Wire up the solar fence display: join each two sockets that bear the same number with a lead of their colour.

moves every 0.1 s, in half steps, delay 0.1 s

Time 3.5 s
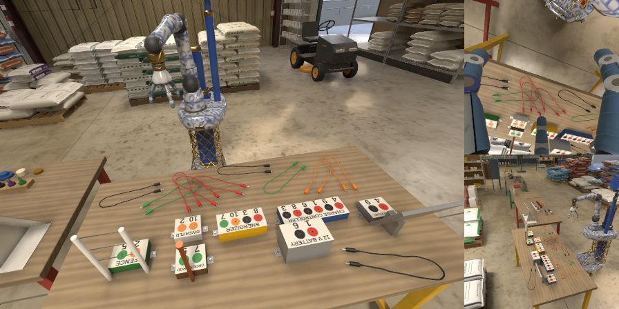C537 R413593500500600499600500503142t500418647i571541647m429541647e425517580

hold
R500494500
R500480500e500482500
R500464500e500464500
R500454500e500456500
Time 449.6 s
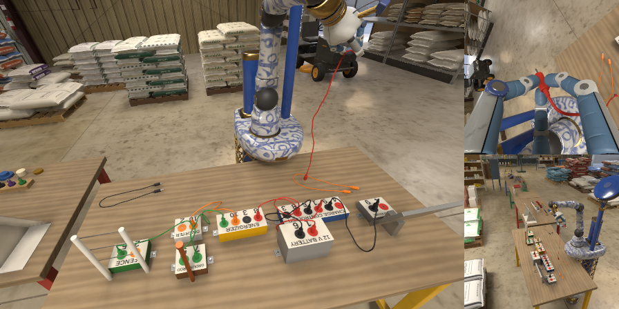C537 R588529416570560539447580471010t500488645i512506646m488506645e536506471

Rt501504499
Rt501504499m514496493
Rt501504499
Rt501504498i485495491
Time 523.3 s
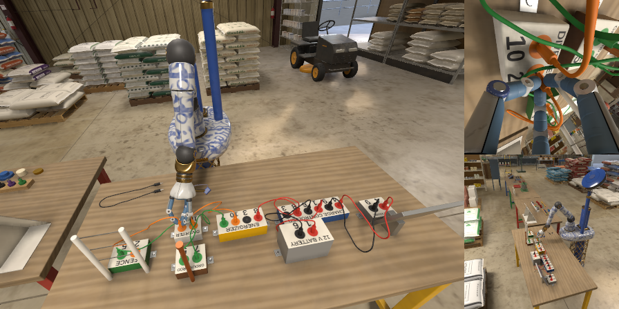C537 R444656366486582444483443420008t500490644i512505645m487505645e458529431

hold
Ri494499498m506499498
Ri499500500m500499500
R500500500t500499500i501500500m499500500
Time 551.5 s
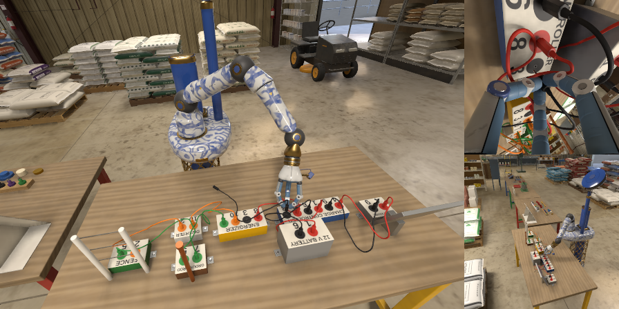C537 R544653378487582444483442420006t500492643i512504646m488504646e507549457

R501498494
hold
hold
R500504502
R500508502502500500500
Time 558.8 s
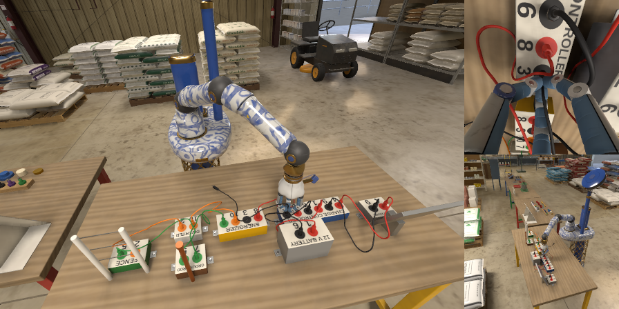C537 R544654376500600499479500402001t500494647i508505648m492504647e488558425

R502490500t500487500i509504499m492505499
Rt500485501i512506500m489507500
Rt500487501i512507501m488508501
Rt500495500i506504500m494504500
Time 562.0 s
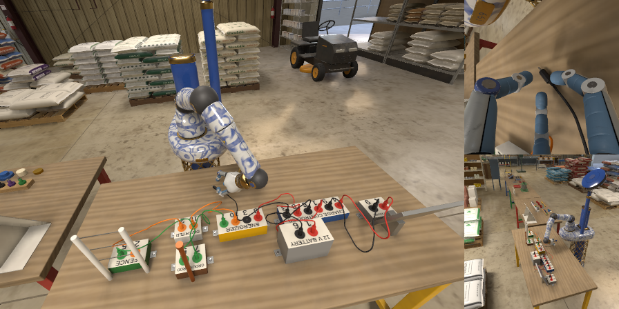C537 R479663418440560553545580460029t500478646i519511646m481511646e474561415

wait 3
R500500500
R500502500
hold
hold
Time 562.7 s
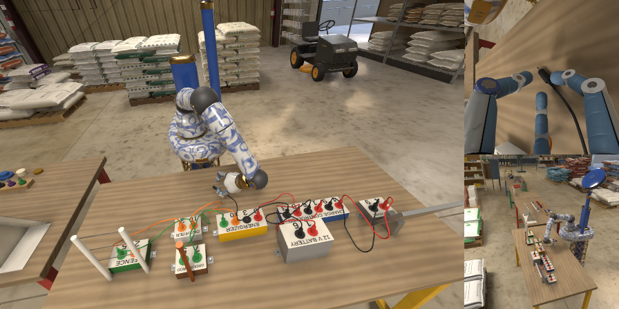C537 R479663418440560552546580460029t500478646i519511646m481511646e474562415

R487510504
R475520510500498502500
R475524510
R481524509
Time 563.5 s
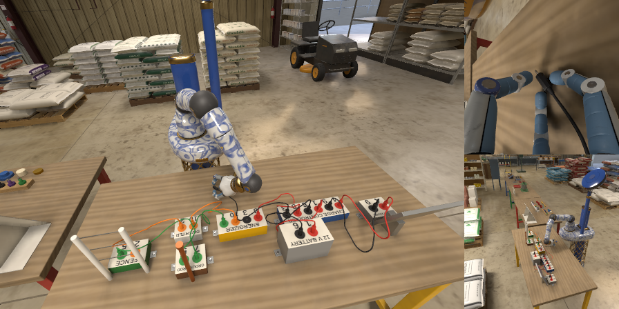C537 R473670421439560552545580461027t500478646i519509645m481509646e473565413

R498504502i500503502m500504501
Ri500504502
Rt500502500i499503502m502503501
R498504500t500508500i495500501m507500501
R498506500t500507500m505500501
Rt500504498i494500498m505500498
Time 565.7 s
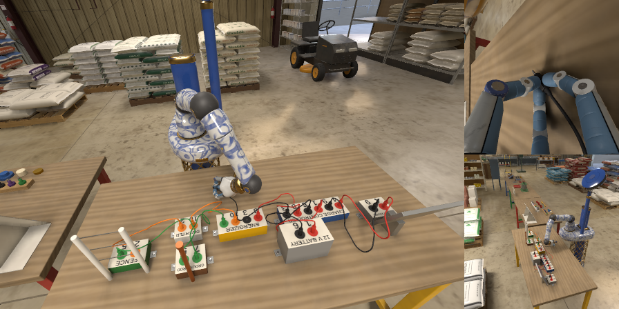C537 R473671421439560552545580461008t500490644i512503645m487504645e473565413

R500470500i489498495
R500466500
R500466500
R498478500i489499495
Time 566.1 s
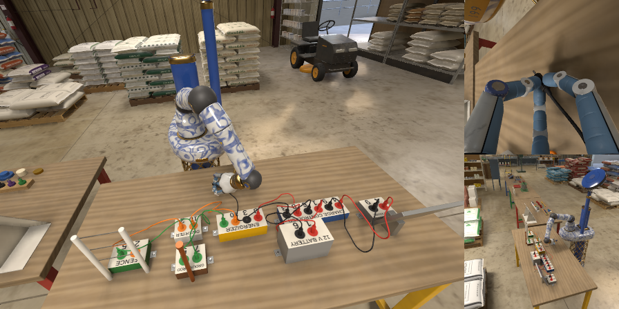C537 R473665421439560552545580461008t500490644i512503645m487504645e472560414

hold
hold
Rt500501500
R500498500m511499495
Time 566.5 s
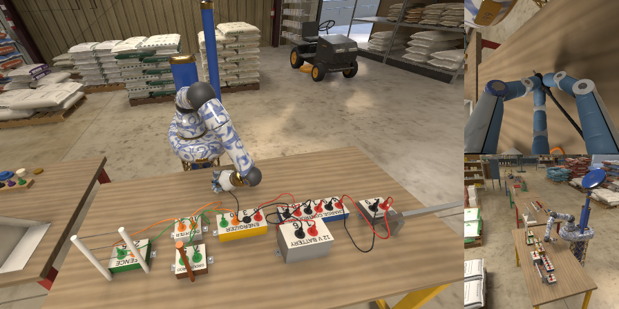C537 R473662421439560552545580461008t500490644i512504645m487504645e472558415

R502492498500500498500
R503482495499500496500
R508470485493498485500
R513462471487496472500
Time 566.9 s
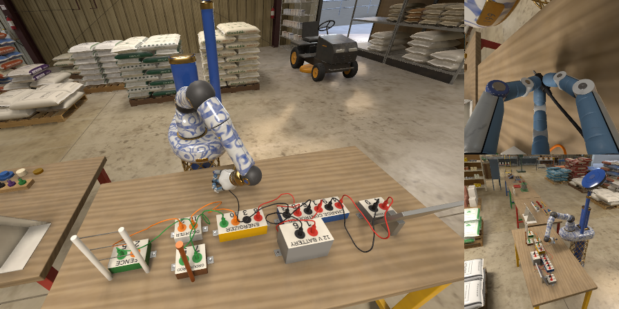C537 R473660420440561552546579461008t500491644i512504645m487504645e471556416

R523460456480496457500m512498495
R531460442474494444500
R537460433469490436500
R539460429467488435500e415432535
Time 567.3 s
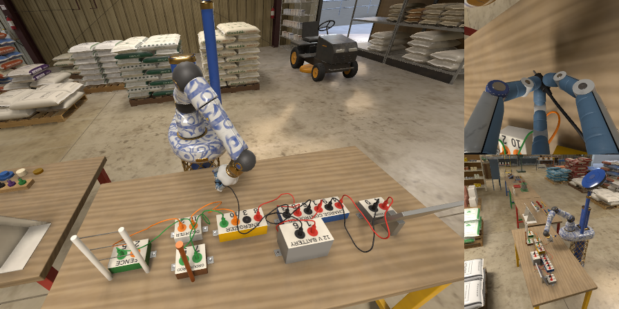C537 R479653411460583540569556453008t500491644i512504645m487504645e460541421

R540462426465488435500
R540462424463488435500m512499494
R542462426461488436500
R542464424459488438500
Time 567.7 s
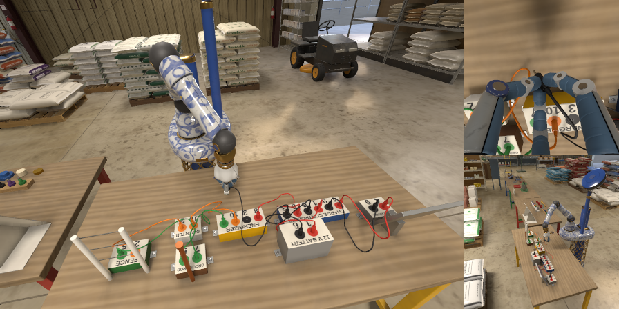C537 R489645395502599514588505453008t500491644i512504645m487504645e443529428

R543464420462490444500i488499495
R543466420465490451500
R539478431471494462500
R529496446479496473500t500500499i488498494
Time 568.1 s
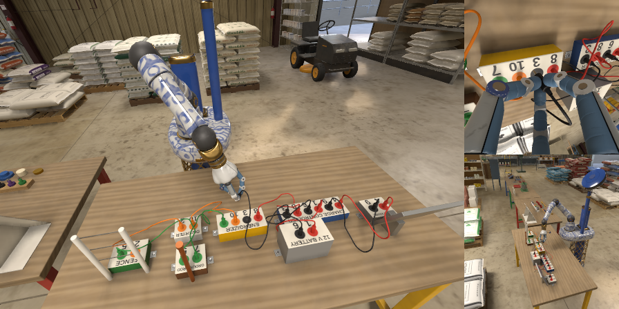C537 R499637377541591490584458466008t500491644i512504646m487504645e427530428

R519518466489498484500
R509536484494500491500
R503542495
R502540500t500501500i490497495m510498496
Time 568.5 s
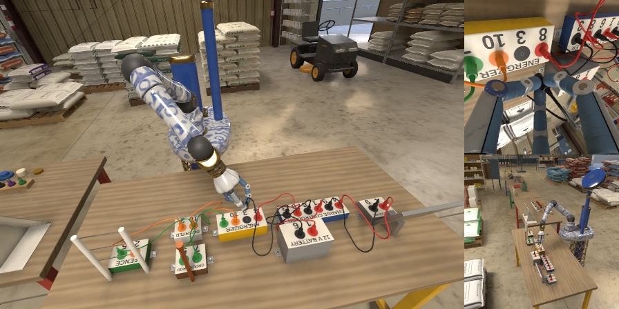C537 R504640369552583482578445472008t500490643i512504645m487504645e422537423

R500530502
R500520500
R500510500
hold
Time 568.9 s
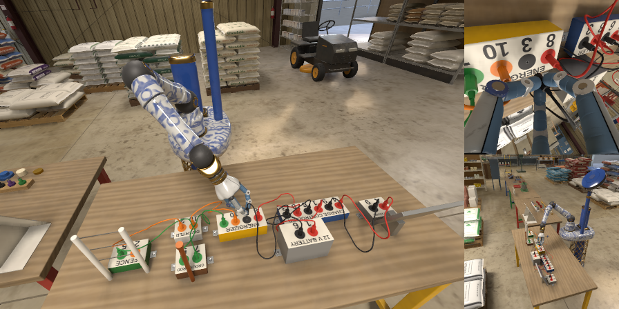C537 R504646369553583481578444472008t500491643i512504645m487504645e423541420

Ri490498495
hold
hold
R498506502
R496512503500500498500
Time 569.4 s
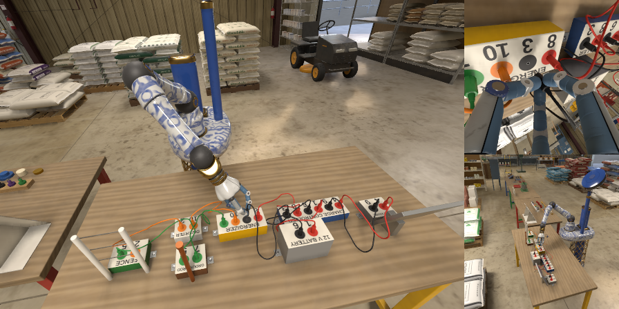C537 R504647369553583481578444472008t500491643i512504645m487504645e423541420

R496516503499500496500
R496516503499500496500
R498512502
R500510502
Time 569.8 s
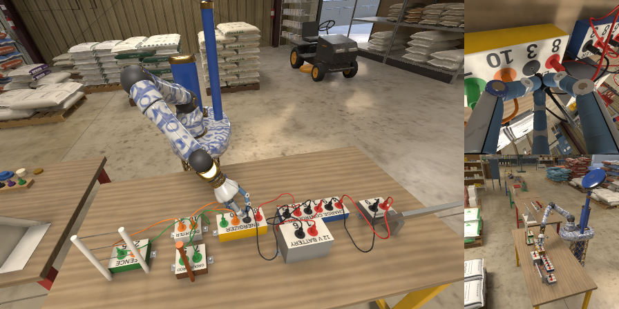C537 R503650369554582481577442472008t500491643i512504645m487504645e421544418

R500510500
R500510500
R500506500i490499495
Rt500501499
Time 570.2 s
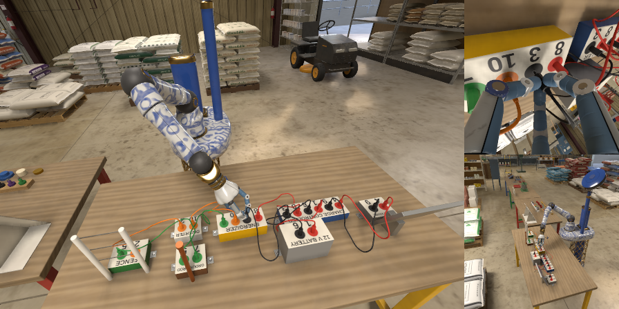C537 R504652369554582481577442472008t500491643i512504645m487504645e422545417

Rm510498495
hold
Ri490498496
R500504500
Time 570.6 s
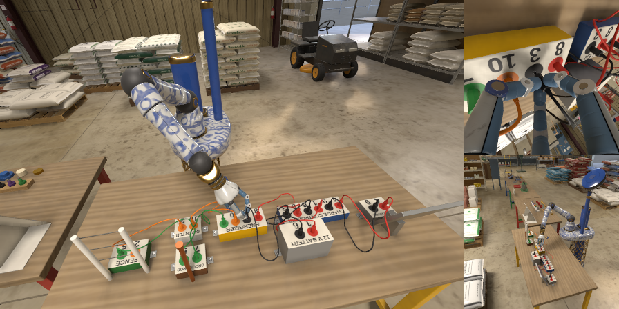C537 R503652369554582481577442472008t500491643i512504645m487504645e422545417

R500508500
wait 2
R500504500m510498496
Ri489497495
R500504500500504500500
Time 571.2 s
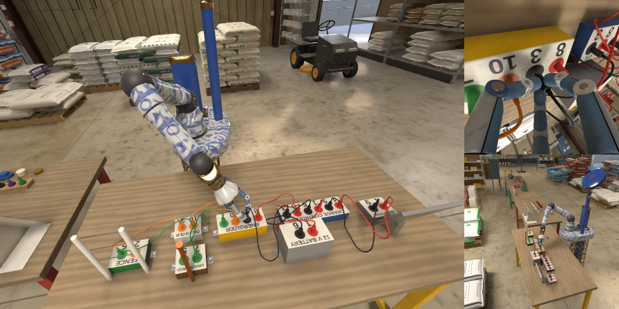C537 R503653370555582481577442473007t500491643i512505645m488504645e422545417

R505506505502528500500i490496495m509497496
R508508509502554500500
R508506509500568502500i490497495
R505502505500568502500
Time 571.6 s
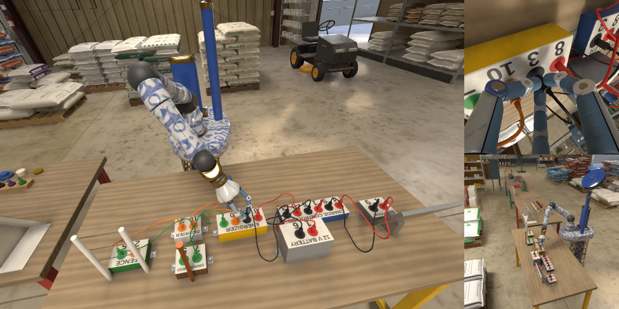C537 R504654370550581471569442457007t500491643i512504645m487504645e431539419

R502500502500544502500
hold
hold
hold
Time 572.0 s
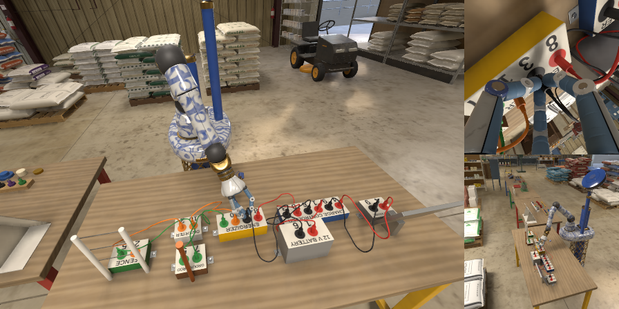C537 R504654370538582457553442438007t500491643i512503645m487504645e450532426

hold
hold
Ri491498496
R498500500t500497502i495501498m506500498
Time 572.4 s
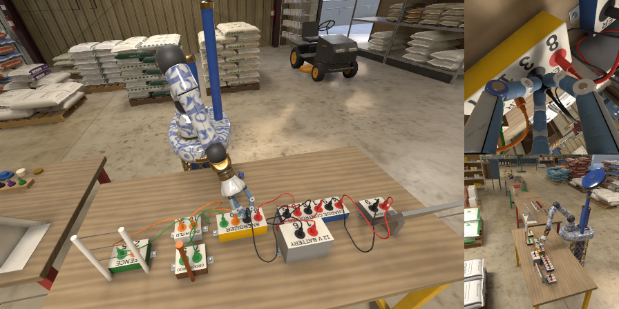C537 R504654370538582457553442438007t500491643i512503645m487504645e450532426

Rt500491503i502505500m499504500
Rt500489504i506507502m495506502
R502496500504492511500t500491503i506506502m495506502
R504490497510484523500t500495501m496504501
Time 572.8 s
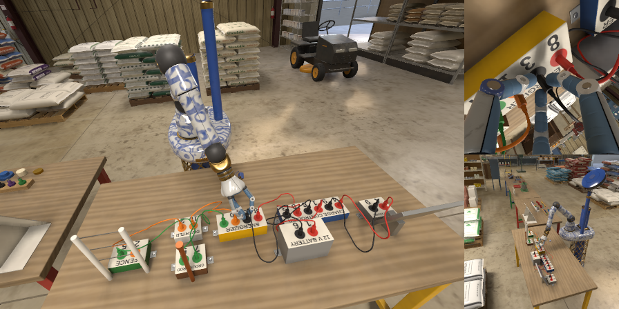C537 R503654370537582457554443438019t500482646i515508646m484508646e450532426

R506488497515478530500t500498500
R503488495518474533500m499500500
R503488493520470533500
R505488493521470531500
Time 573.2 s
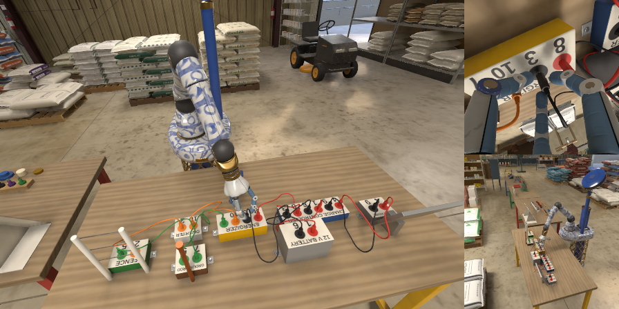C537 R504651370524593473575464444027t500479647i518510647m481511647e459530430

R505488493523470531500
R503488493523472529500
R503488495522474525500
R502492498520478521500
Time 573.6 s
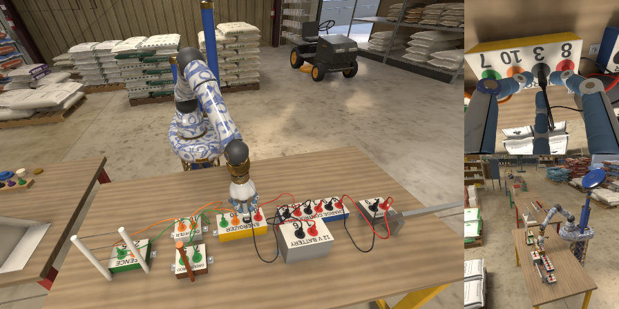C537 R505649369507599492591490459027t500479647i518511647m481510647e465535428

R500496500512486512500
hold
hold
R500500500
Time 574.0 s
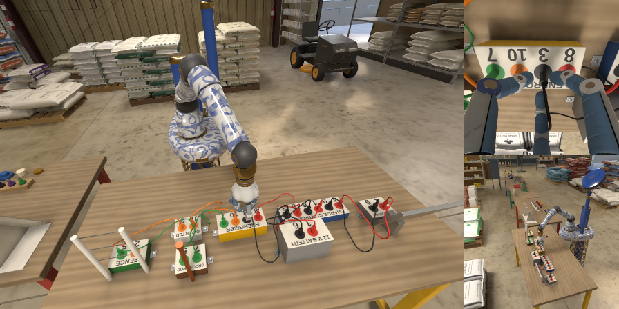C537 R505648369500600500594500466027t500479647i518511647m481510647e467539425

Rt500501500i499499500m501499500
R502498498t500505500i495497500m505498500
R505498495m505498500
R505498495t500505500i495497500m505497500
Rt500505500i495497500m505497500
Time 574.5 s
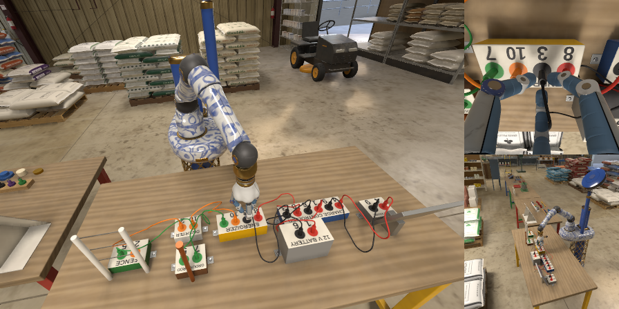C537 R506648368500600500594500466018t500483647i515508647m485509647e468540425

R500502500t500505500i495497500m505497500
Rt500505500i495497500m505497500
R500506500t500505500i495497500m505497500
R498512502t500505500i494497499m505497499
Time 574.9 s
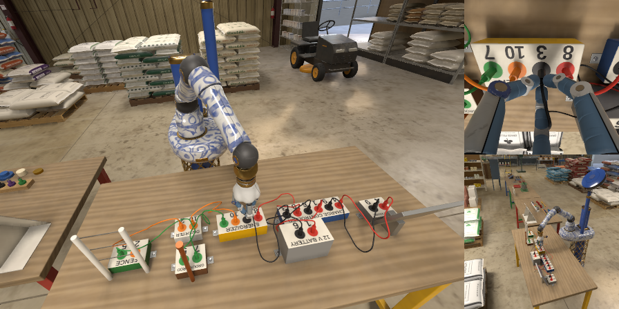C537 R506648368500600500594500466005t500489647i509505647m491505647e468540424

R498516502t500502499i497498498m503498498
R500520500t500508496i489494494m511494494
R500526500t500507497i490494495m510494495
R500528500
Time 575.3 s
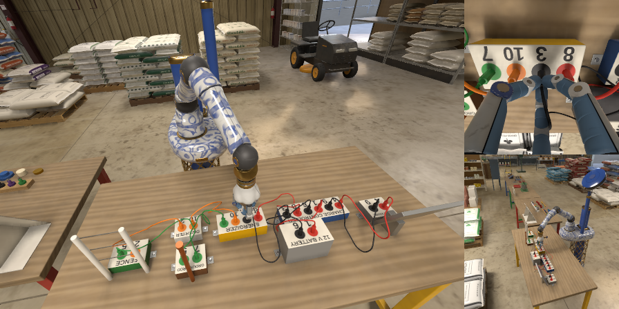C537 R506650368500600500594500466002t500491647i508504647m492505647e468541424

R498522500t500507497
hold
R498512500
R498498500
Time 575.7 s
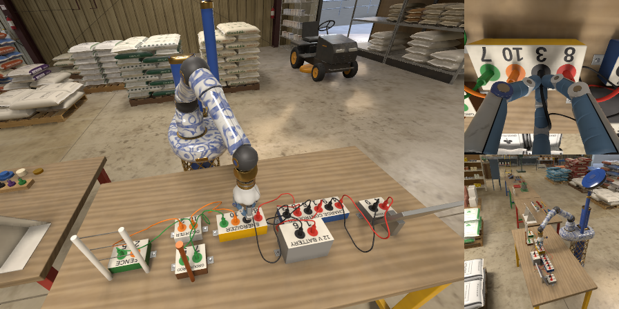C537 R506651368501600499594499466002t500491647i508504647m492504647e468541423

R500494500
Ri490495494
R500496500t500509495i488494493m511494493
Rt500510495i487493492m512493492
Ri486493492m514493492
Rt500511494i485492491m514492491
Rt500512494i484492490m515492491
R498494500t500513493i483491489m516491489
Rt500514493m517491489
R500494500t500514492i481490487m518490488
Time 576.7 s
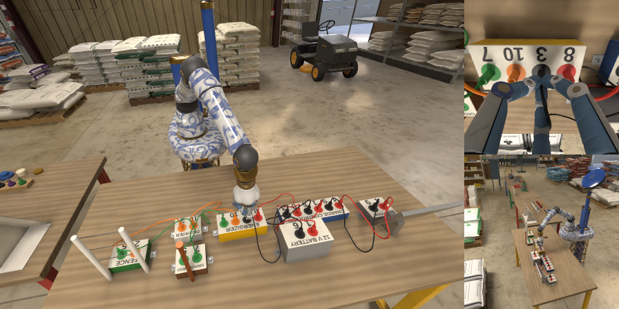C537 R506650368500600500594500466001t500491647i507504648m492504647e468541424

Rt500515492i480489487m519489487
Rt500516491i479488486m520489486
Rt500515491i480489486
Rt500507495i489494492m511494492
Rt500494498i504502497m497502497
Rt500487500i511507499m489507499
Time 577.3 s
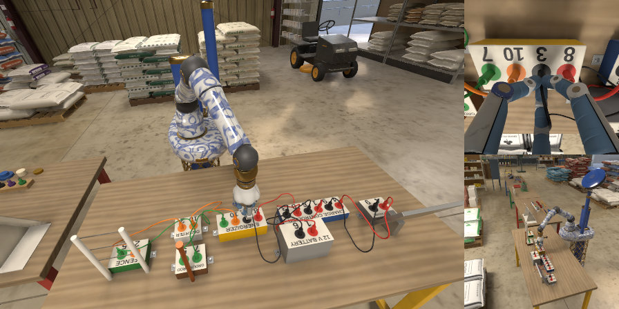C537 R506650368500600500594500466001t500491647i507504648m492504647e468541424

Rt500487500i512508499m488508500
Ri510506501m490506502
Rt500497500i504503501m496502501
hold
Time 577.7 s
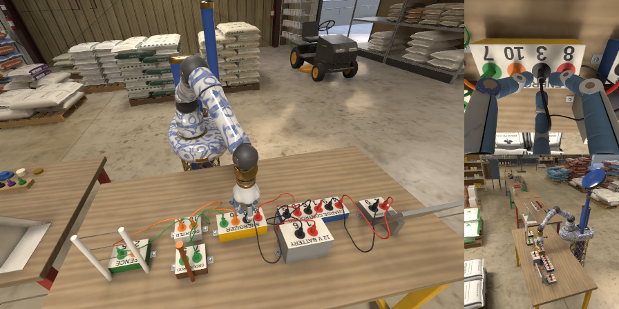C537 R506649368500600500594500466027t500478646i518511646m482511646e468540424

Rt500501500
Ri500499500
R500496500
R500490500
R500480500
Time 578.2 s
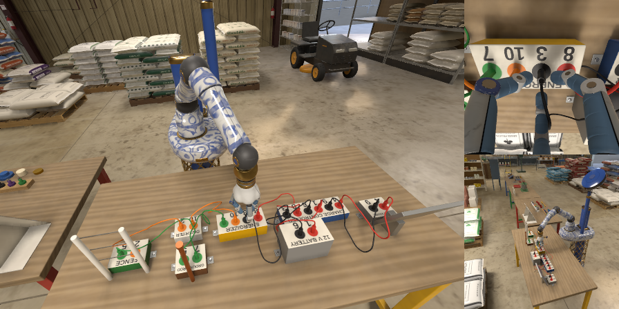C537 R506649368500600500594500466029t500478646i520511647m481511647e468540424

R498464502
R499450504
R498442511
R496438523
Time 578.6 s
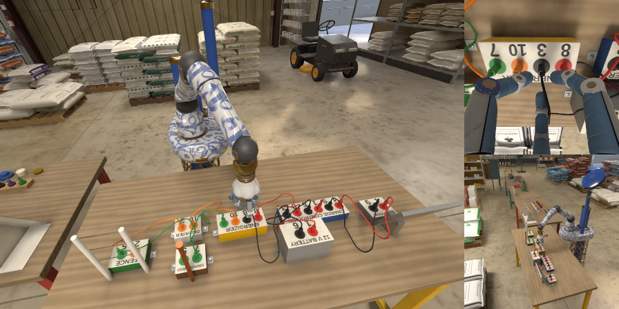C537 R506642369500600500594500466029t500478646i520511647m481511647e467537427

R493436544
R488436563
R487436577
R484438586502500502500
